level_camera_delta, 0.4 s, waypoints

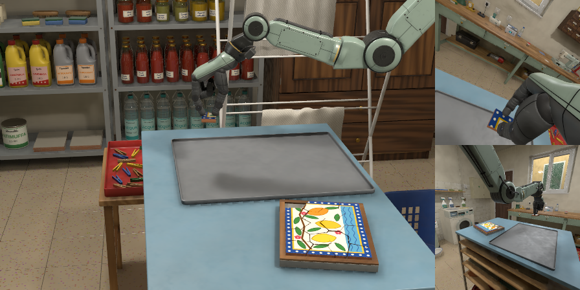R -23 577 1607, -1 100 -9, -100 -1 6, 7, tips 19 37 149, 22 72 150, 8 54 76, -14 52 68. Base. Camera 758, 0 39 92, 100 -1 0

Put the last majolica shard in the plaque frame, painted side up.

R557530430500547499493t502518494i502483494m500500500r500500500 B500500500
